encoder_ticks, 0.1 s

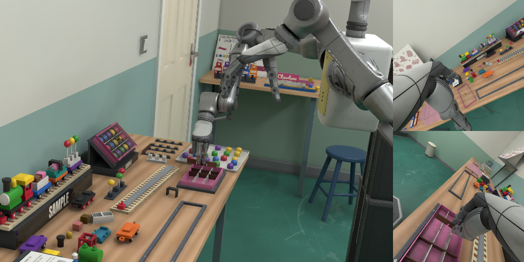R joints 76 56 -115 114 72 -7 -6, 519 -125 87, 1 6 -100, 11 99 7, 0, tips 17 44 134, 25 56 136, 7 57 135, -11 46 60. L joints -27 77 70 133 96 -96 26, 350 542 505, 0 0 -100, -100 0 0, 104, tips 9 10 133, 25 -112 135, 6 -113 135, -11 -113 131. Torso joints 835. Base. Camera 324 1904 802, 11 -95 -28, -99 -13 8
2914,2686,740,3350,2868,1965,1977,0,17,44,134,25,56,136,7,57,135,-11,46,60,1735,2919,2850,3561,3135,957,2345,104,9,10,133,25,-112,135,6,-113,135,-11,-113,131,835,0,0,2048

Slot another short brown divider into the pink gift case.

2880,2665,751,3326,2844,1964,1974,1,15,60,128,23,47,132,6,51,132,-11,46,60,1735,2919,2851,3562,3136,956,2346,104,9,10,133,25,-112,135,6,-113,135,-11,-113,131,835,0,0,2048
